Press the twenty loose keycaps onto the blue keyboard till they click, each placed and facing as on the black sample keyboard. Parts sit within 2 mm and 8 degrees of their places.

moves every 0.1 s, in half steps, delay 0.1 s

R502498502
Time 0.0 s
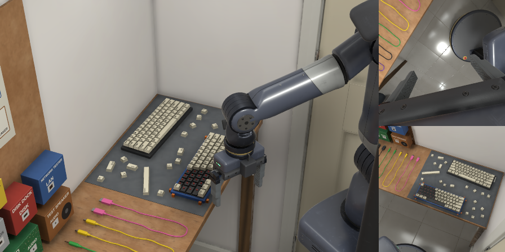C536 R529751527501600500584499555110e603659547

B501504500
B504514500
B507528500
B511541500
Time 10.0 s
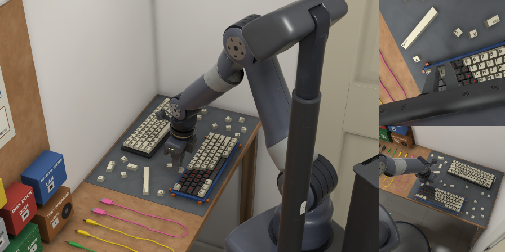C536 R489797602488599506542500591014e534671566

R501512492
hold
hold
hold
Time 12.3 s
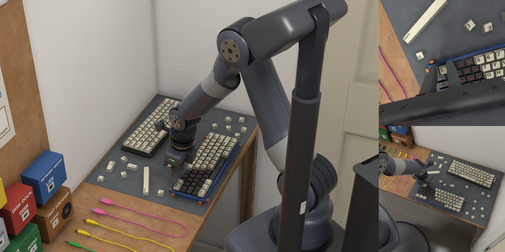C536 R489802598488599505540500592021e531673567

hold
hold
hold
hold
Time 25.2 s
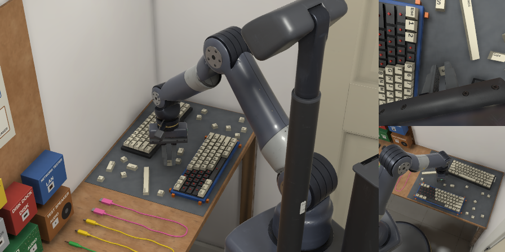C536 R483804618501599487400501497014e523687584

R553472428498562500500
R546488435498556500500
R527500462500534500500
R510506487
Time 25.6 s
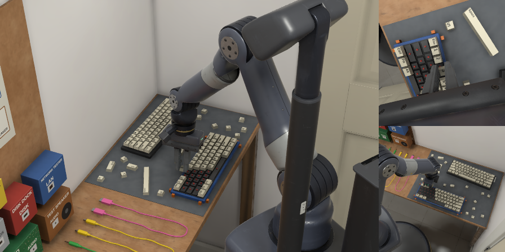C536 R493799604495599487407500538014e532676575

hold
hold
R502500500
R502500500
hold
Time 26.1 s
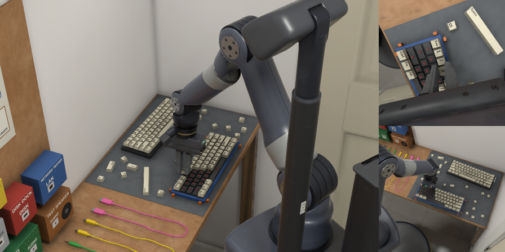C536 R494800603495599487408500539014e532676574

hold
R502506502
R502514502500502500500
R502514502
R502510500
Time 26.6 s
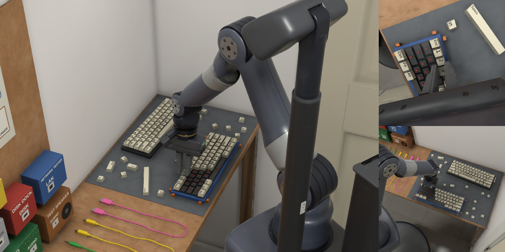C536 R494802604495599487408500540014e532677575

hold
R502500498500500500510
R502498500500500500507
hold
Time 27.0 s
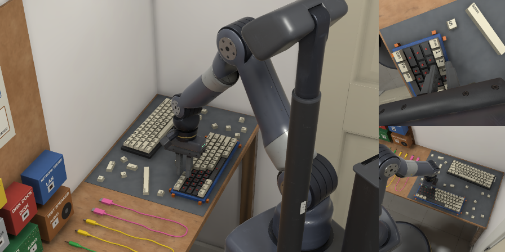C536 R494803604495599487408501540022e531677576

hold
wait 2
R502494498
R502488498
R502490500
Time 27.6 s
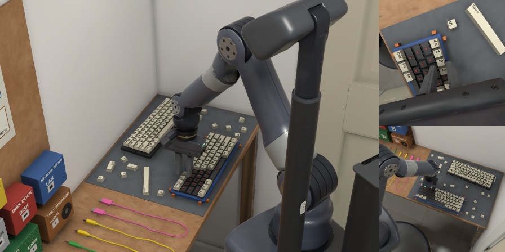C536 R494803604495599487408501540021e531677576

hold
R500498500
R500498500500500500479
R502498500
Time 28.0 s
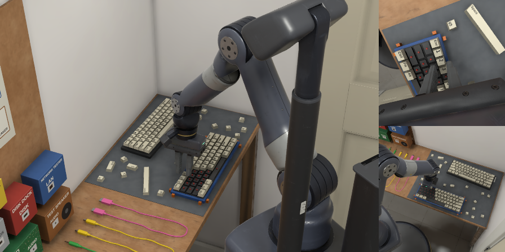C536 R494802604495599487408501540019e532676575

hold
hold
hold
R502506500
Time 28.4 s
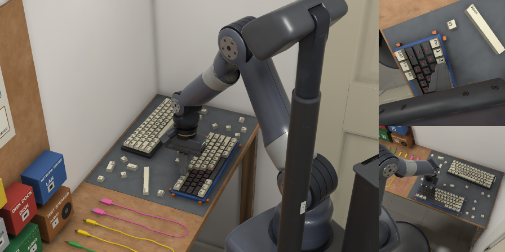C536 R494802604495599487408501540000e532676575

R502514500
R502522500
R502524500
R502524500
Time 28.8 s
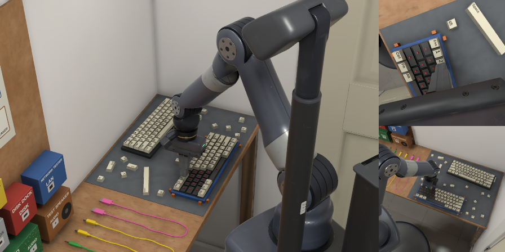C536 R494803604495599487408500540000e531677576

R502524500500500500500
hold
hold
R502504498498500500528
R502482502498502500500
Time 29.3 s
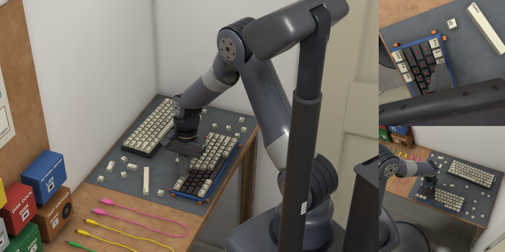C536 R494804604495599488408500540000e531677576

R511466521500510500500
R524458545500522500500
R538472574500536500500
R549490594500546500500
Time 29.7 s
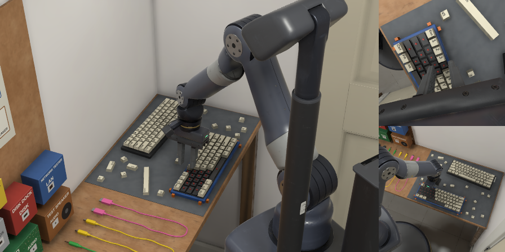C536 R497797611493599488414500551028e535675576

R554500602500550500500
R554500604500550500500
R554498602500550500500
R556500603500550500500
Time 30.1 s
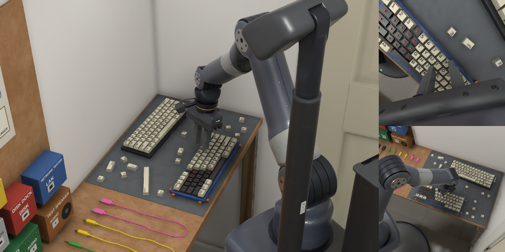C536 R508797633489599491438501579028e541678585

R554504602500550500500
R554510606502552500500
R554518600502548500500
R551526592502544500500
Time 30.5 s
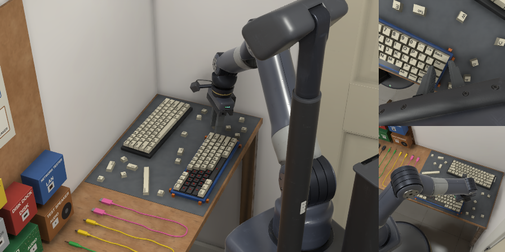C536 R519798656487599495472501596028e548685596

R540532571500536500500
R527532549500524500500
R513522522502512500500
R503512506
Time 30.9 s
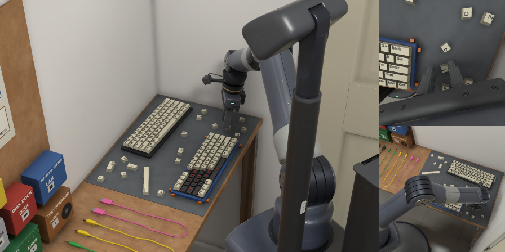C536 R527805670486599498495501600028e552695606

R500504498
hold
hold
R500508498
R500516498500500500484
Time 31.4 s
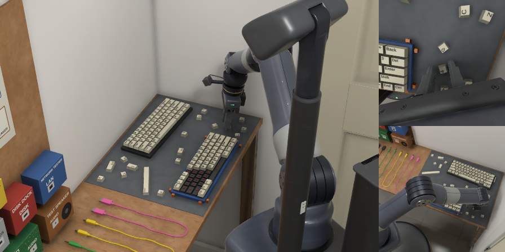C536 R527806670486599499495501600028e552696607

R500512498
R500504498
hold
R502500498500500500497
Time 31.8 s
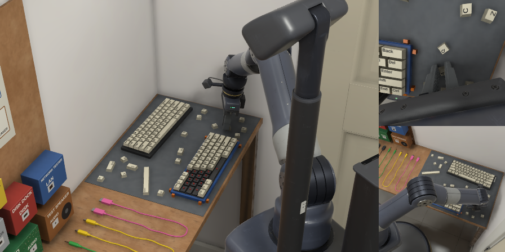C536 R526808670486599499495501600014e551697608

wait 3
R500482498
R499464494500502500500
R489454481500518500500
R479456462500540500500
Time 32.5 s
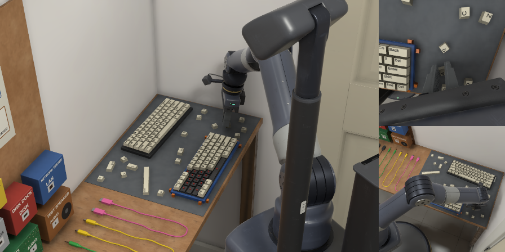C536 R526804669486599499498501600014e551695606

R464460438500564500500
R455466419500584500500
R452476412500592500500
R454486413500592500500
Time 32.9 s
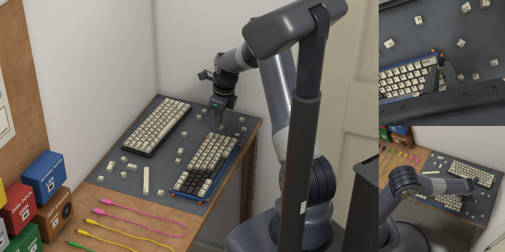C536 R518796655488599506548500588014e548684595

R454494413500590500500
R456498413500590500500
R458498411498590502500
R458498411498590502500
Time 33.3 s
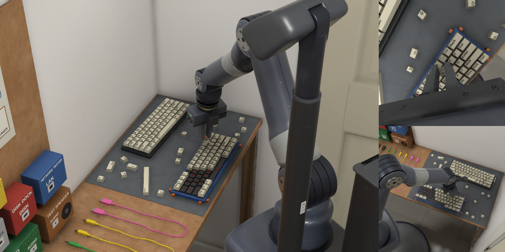C536 R508795636496599513592499539014e542676582

R460502413498588500500
R460506414500586500500
R468514428500570500500
R479520450500548502500
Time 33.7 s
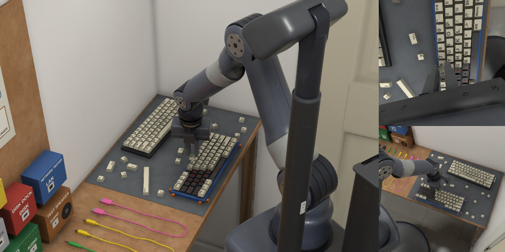C536 R500796618504599514597499477014e535673573

R491522475498528502500
R497514490
R500506500
hold
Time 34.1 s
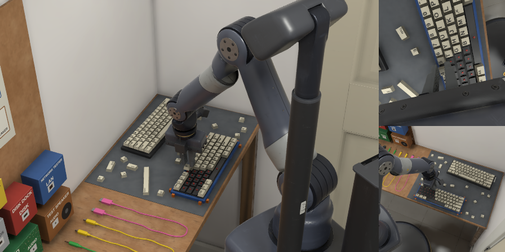C536 R497800613506599512592500461014e531675571

hold
hold
R504508499
R504516499
R504514499
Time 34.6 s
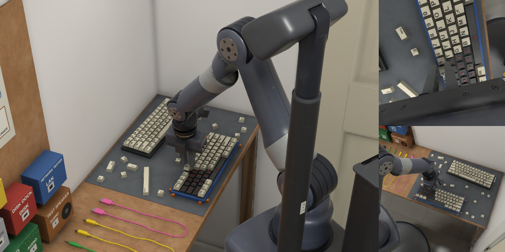C536 R498801613506599512592500461014e531675572

R502506502
R502502500
R500500500500500500507
R502500500
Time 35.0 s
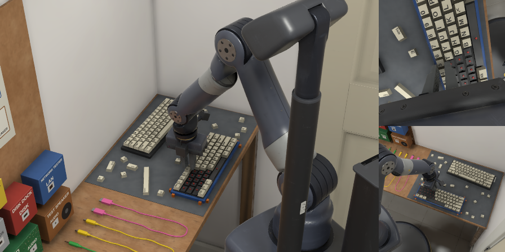C536 R498803613506599512592500461014e530676573

hold
hold
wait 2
R502494500
R502488498
